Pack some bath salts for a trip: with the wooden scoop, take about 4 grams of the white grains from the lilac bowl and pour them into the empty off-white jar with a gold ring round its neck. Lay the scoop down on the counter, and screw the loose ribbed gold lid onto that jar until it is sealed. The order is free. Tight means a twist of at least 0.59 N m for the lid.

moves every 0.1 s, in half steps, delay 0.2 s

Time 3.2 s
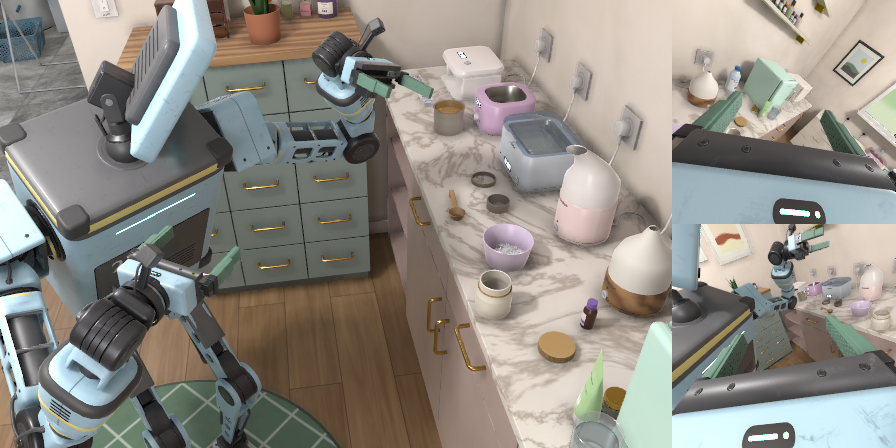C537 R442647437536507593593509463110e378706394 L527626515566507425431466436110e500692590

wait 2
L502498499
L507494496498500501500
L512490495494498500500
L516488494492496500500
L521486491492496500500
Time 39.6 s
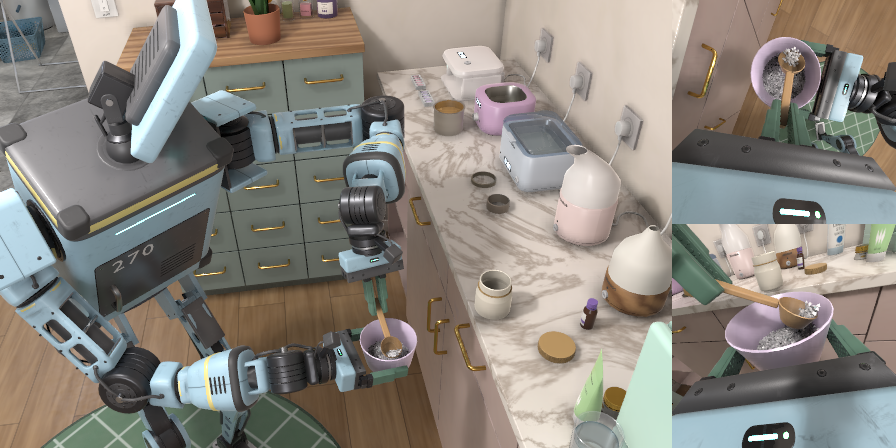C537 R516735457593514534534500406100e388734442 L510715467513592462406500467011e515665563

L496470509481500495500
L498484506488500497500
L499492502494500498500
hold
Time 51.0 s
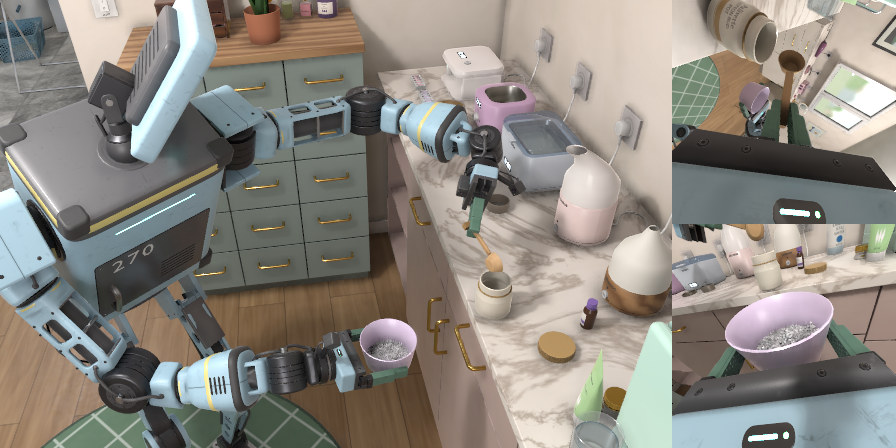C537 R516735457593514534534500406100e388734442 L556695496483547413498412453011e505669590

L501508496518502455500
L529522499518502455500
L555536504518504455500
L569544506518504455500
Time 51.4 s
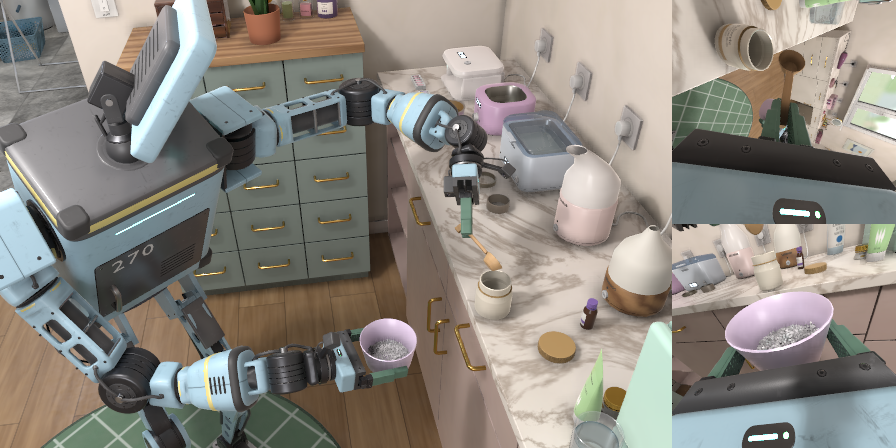C537 R516735457593514534534500406100e388734442 L557696495500561421469425441011e503668592

L573546507518504453500e514498479
L573546507518504453500e512502478
L574546509516504453500e512510478
L570554508518504455500e509514480
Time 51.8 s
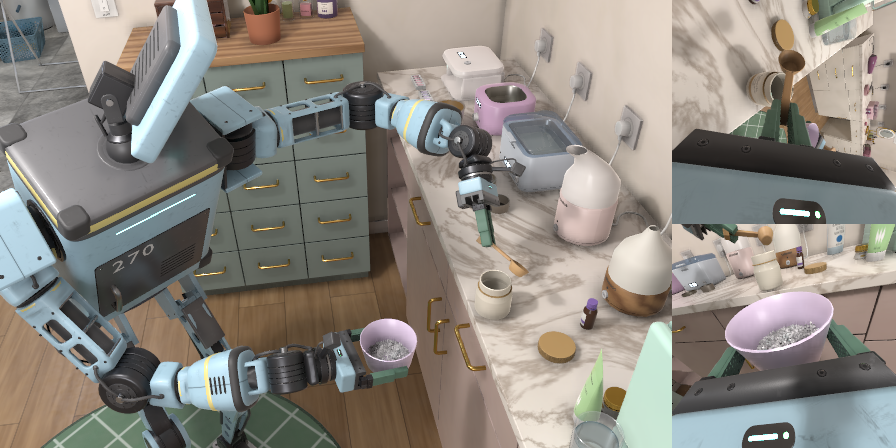C537 R516735457593514534534500406100e388734442 L571705496517568429448445435011e506668588

L566554507516504455500e506514483
L563558506516504453500e506516483
L558560507516504455500
L546560506513502464500
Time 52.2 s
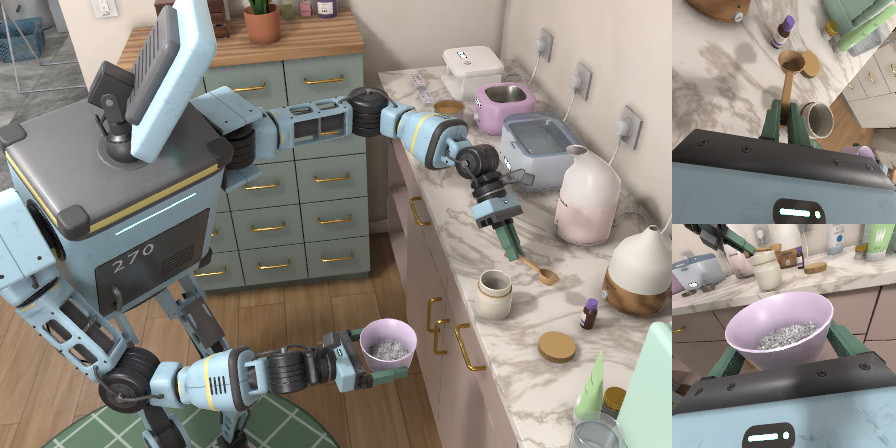C537 R516735457593514534534500406100e388734442 L586716498538567437431475432011e508671583

L534558505509502473500
L518550503506500485500
L506538502
L500524500500500500500
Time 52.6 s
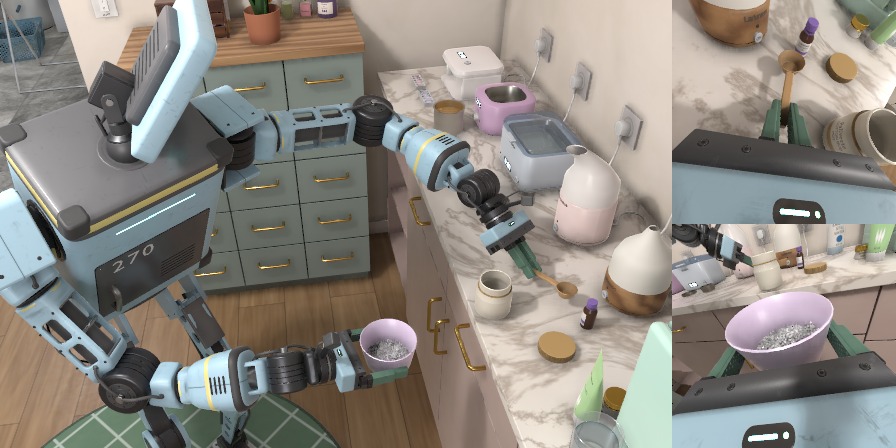C537 R516735457593514534534500406100e388734442 L595728499553562442426499432011e509676579

L499512502
hold
hold
L499504502
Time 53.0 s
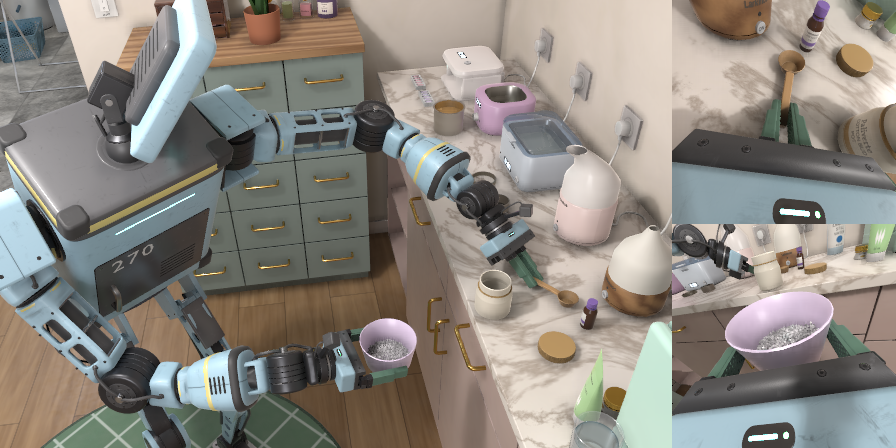C537 R516735457593514534534500406100e388734441 L595732499554561442426500432011e509677578

L499502502501500502529
hold
hold
hold
L499498502
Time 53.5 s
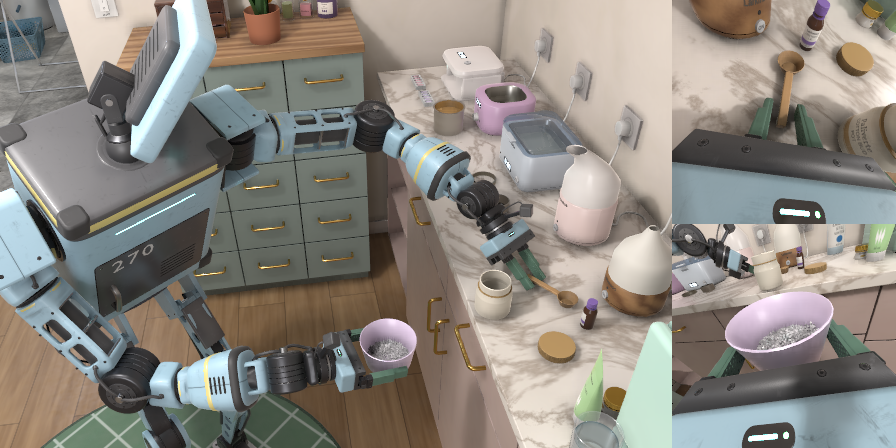C537 R516735457593514534534500406100e388734442 L595732499553562442426500432040e509677578

L497492503
L490484508
L481470516
L469458523
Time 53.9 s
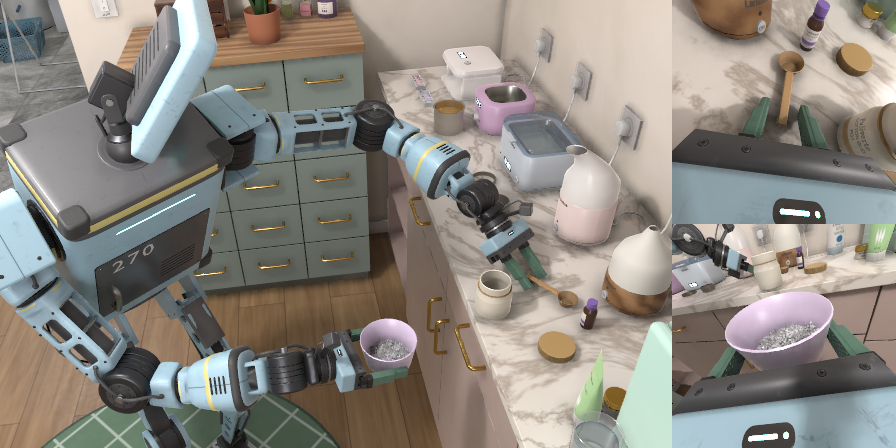C537 R516735457593514534534500406100e388734442 L594730501553562442426500432040e509676580

L453452523500504500500
L436454514499508502500
L416460505498514506500
L400464495496518507500
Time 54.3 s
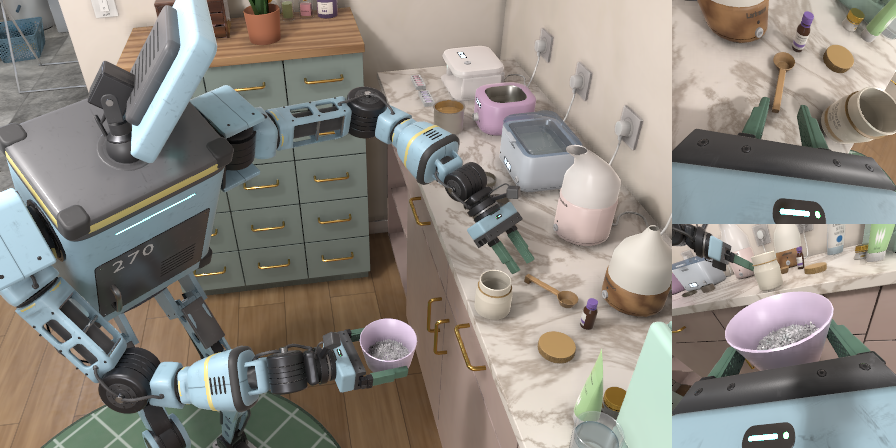C537 R516735457593514534534500406100e388734441 L582720504550562440424499435040e504671590

L394470485496520507500
L394474472498520508500
L398482455497520510500
L402488441497520510500
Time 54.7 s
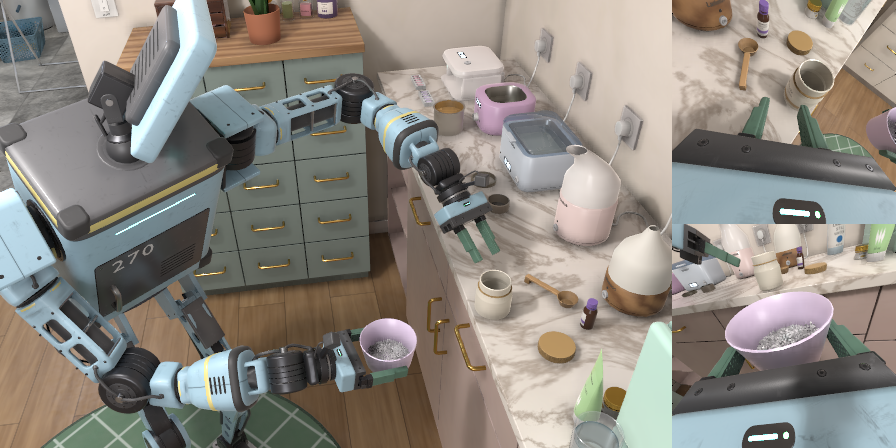C537 R516735457593514534534500406100e388734441 L560714500538563433416494446040e498667600

L406492434497520510500
L409492429498520508500
L414498424496520507500
L422504418496520509500e532508455
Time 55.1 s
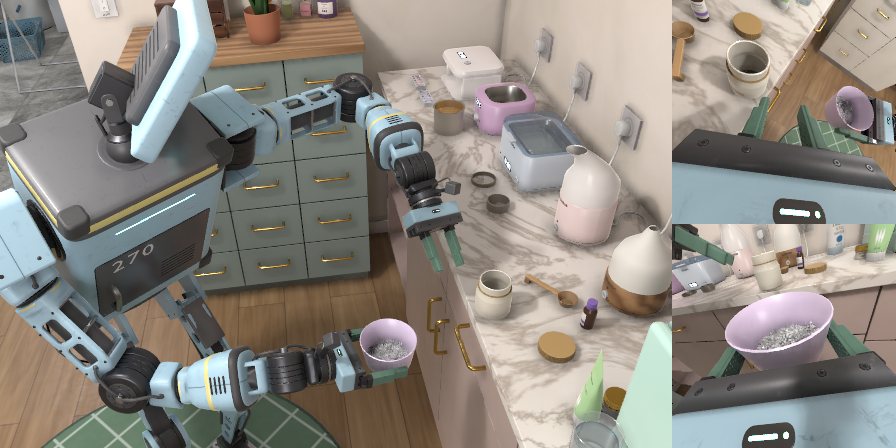C537 R516735457593514534534500406100e388734442 L543712487526564428410488457040e499668597

L433512414497520510500e536514441
L446512416498518506500e535518437
L462516439498514506500e525514451
L479508461497508503500
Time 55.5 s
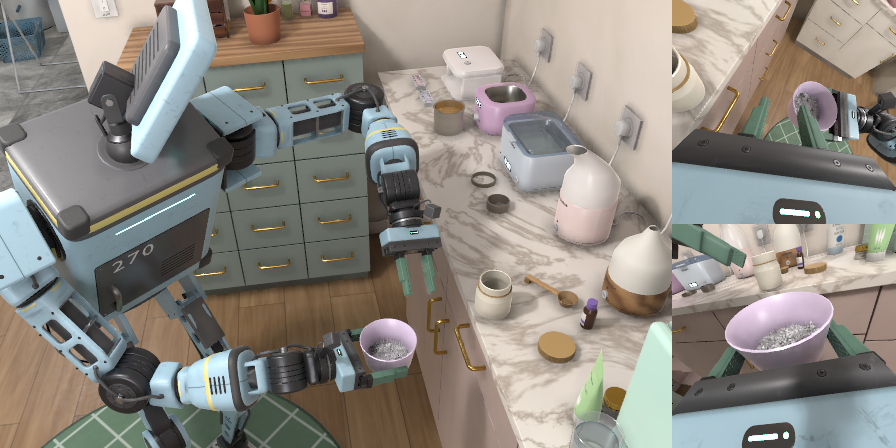C537 R516735457593514534534500406100e388734441 L528714469512564424406482471040e507671586

L490502483
L495500495
hold
L500500500500502500500
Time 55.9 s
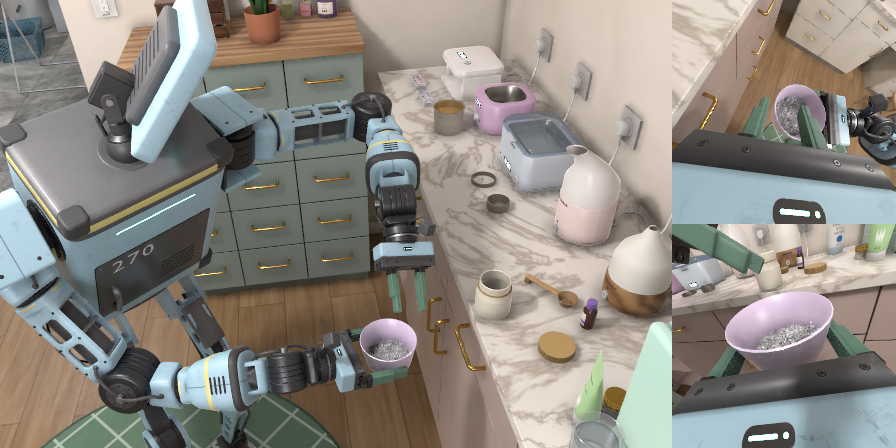C537 R516735457593514534534500406100e388734441 L525715464508563423405480474040e509672581

hold
hold
L499508496
L499518487501500498500
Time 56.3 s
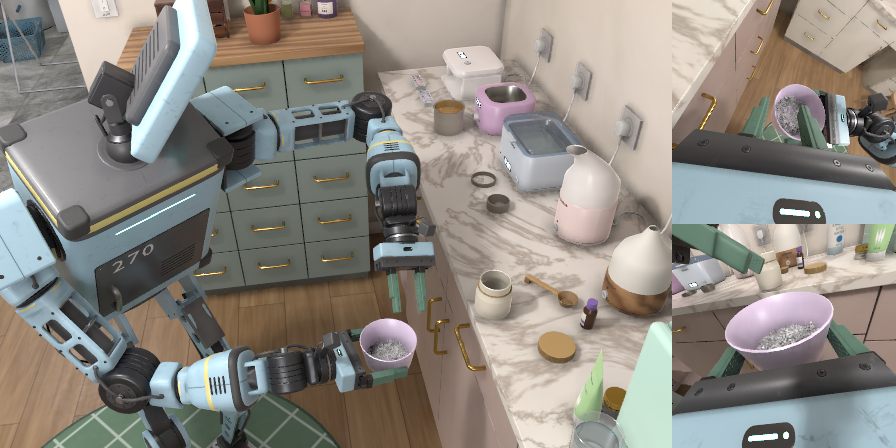C537 R516735457593514534534500406100e388734441 L525715464507563422405480475040e509672581

L502534478
L503546472503500497500
L500550469
L499546471501500498500
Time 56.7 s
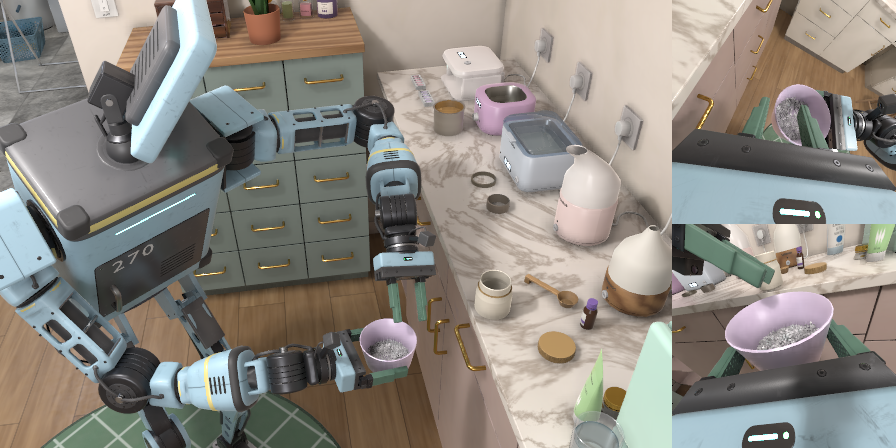C537 R516735457593514534534500406100e388734441 L526722459508564423405482475040e510675576

L502536476
L503528482
L501518488
L498512493
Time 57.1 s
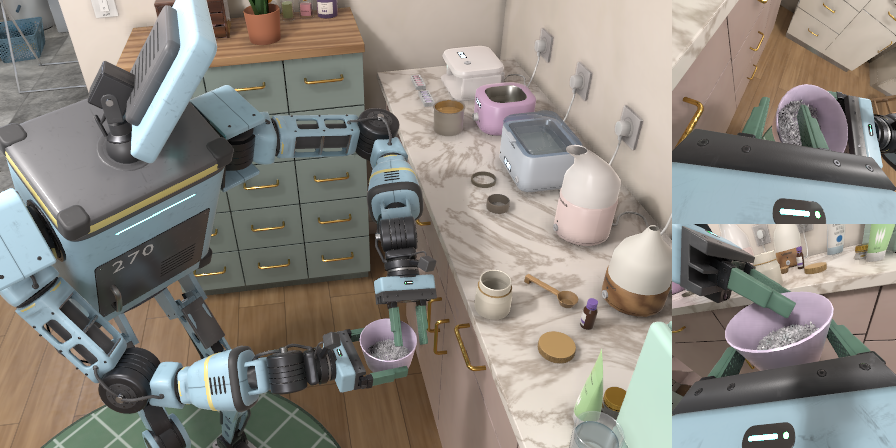C537 R516735457593514534534500406100e388734441 L526730454508564423405483475040e512679570

hold
hold
hold
L502500501501500498494
hold
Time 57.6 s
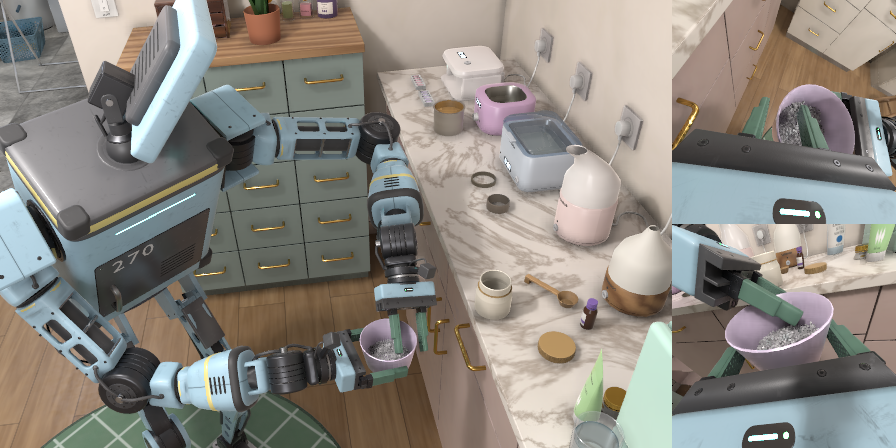C537 R516735457593514534534500406100e388734441 L526732453508564423405483475040e512680569

L500500500500500500494
L498500499500500500494
L500500500500500500494
L500500500500500500494
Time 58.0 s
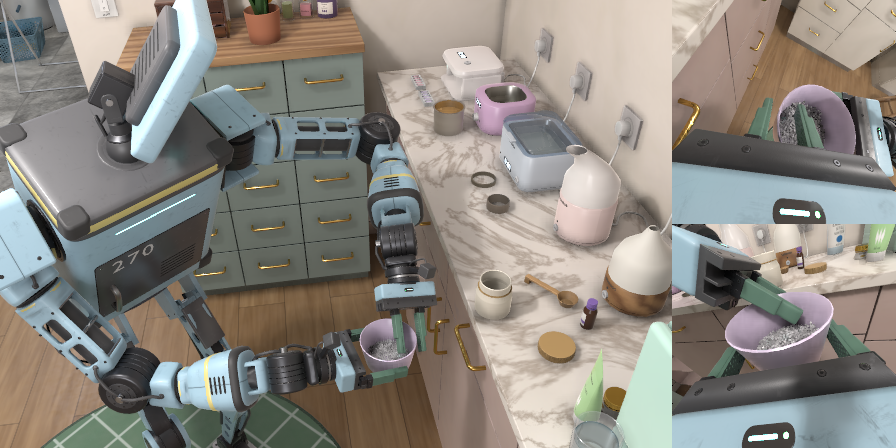C537 R516735457593514534534500406100e388734441 L526732453509564423405484475028e512680569

L500498500500500500494
L500498500500500500494
L500500500500500500494
L500500500500500500494
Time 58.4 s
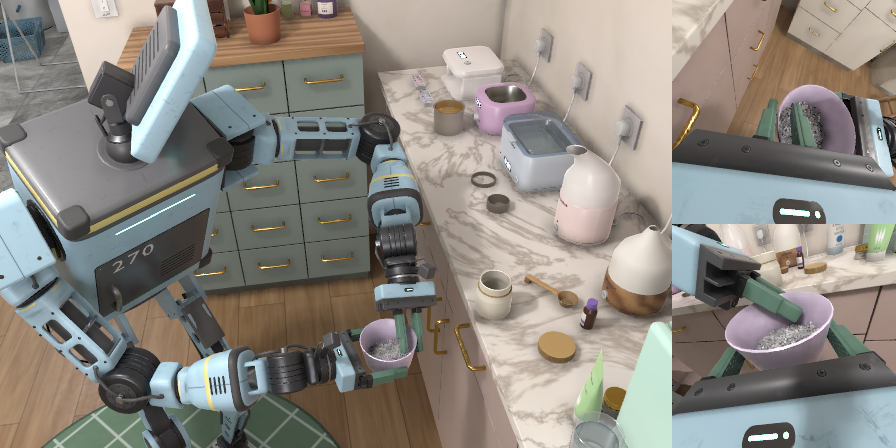C537 R516735457593514534534500406100e388734441 L526732453509564423405483475013e512680569

L500500500500500500495
hold
L500500500
L500500500500498500496
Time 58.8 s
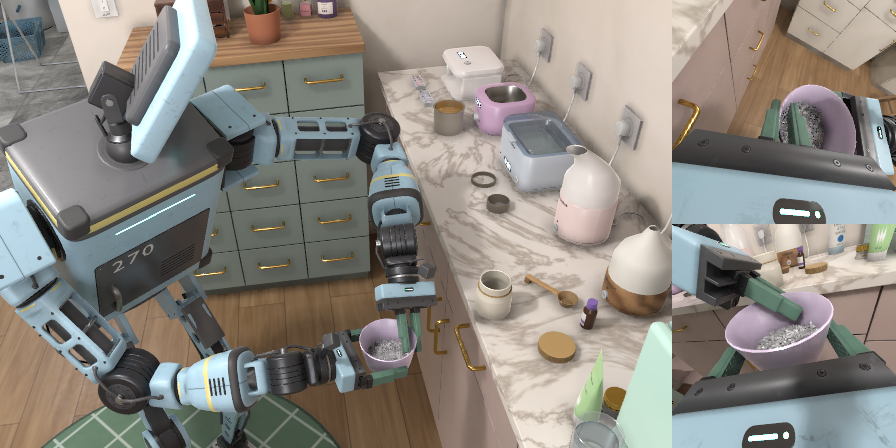C537 R516735457593514535535500406100e388734441 L526732453508564423404484476012e512680569

hold
hold
R502498501500502500510
hold
hold
